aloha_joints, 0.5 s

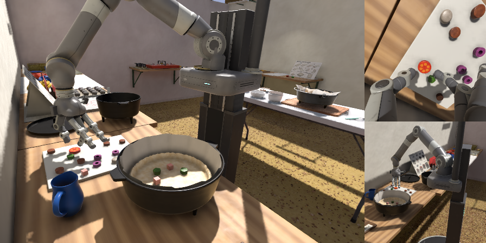R joints 33 53 15 94 -30 42 -135, 597 -214 67, -1 2 -100, -43 90 2, 45, tips 0 -35 176, 30 124 157, 0 33 178, -30 125 157. Torso joints 836. Base. Camera 810 601 439, -66 -66 -35, -72 70 5
[0.574, 0.930, 0.255, 1.641, -0.515, 0.727, -2.349, 0.29, 0.000, -0.035, 0.176, 0.030, 0.124, 0.157, 0.000, 0.033, 0.178, -0.030, 0.125, 0.157, 0.836, 0.000, 0.000, 0.000]

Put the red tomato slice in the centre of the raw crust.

[0.569, 0.979, 0.244, 1.623, -0.520, 0.687, -2.333, 0.29, 0.000, -0.035, 0.176, 0.030, 0.124, 0.158, 0.000, 0.032, 0.178, -0.030, 0.124, 0.157, 0.836, 0.000, 0.000, 0.000]
